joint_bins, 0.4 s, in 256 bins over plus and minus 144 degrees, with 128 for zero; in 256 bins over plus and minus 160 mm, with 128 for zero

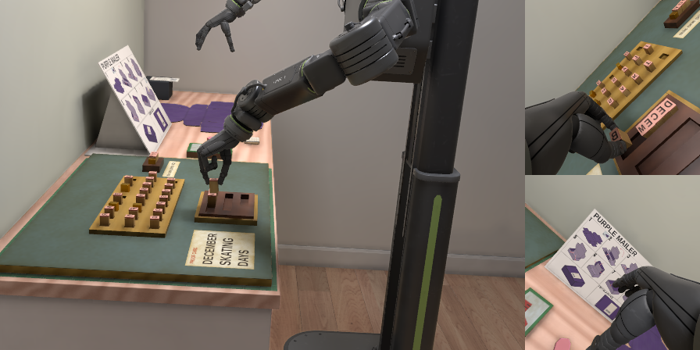R joints -15 133 -6 121 78 -22 60, 475 -352 1100, 0 0 -100, 100 0 0, 81, tips 13 -10 103, 18 89 104, 3 90 105, -11 90 102, -24 88 86. L joints 69 74 -104 122 28 -48 72, 432 287 897, -4 1 -100, -100 6 4, 6, tips 12 -26 104, 13 -51 106, 6 -38 53, -8 -36 48, -18 -35 43. Torso joints 799. Base. Camera 359 1654 1343, -2 -95 -30, -100 0 6

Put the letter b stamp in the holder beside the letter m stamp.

128 128 128 128 128 128 128 255 128 128 128 128 128 128 128 128 128 128 128 128 128 128 128 125 126 128 126 124 129 131 0 128 128 128 128 128 128 128 128 128 128 128 128 128 128 128 128 128 128 128
